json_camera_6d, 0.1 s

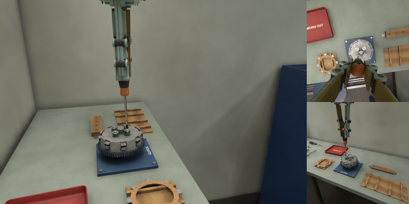R -78 -85 639, 0 95 32, 5 -32 95, 31. Base. Camera 395, 0 -95 -32
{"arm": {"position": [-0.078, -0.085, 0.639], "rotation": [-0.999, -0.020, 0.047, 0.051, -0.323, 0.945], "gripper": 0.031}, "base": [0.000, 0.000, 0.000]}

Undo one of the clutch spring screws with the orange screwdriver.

{"arm": {"position": [-0.077, -0.083, 0.638], "rotation": [-0.954, 0.097, -0.285, -0.301, -0.307, 0.903], "gripper": 0.021}, "base": [0.000, 0.000, 0.000]}
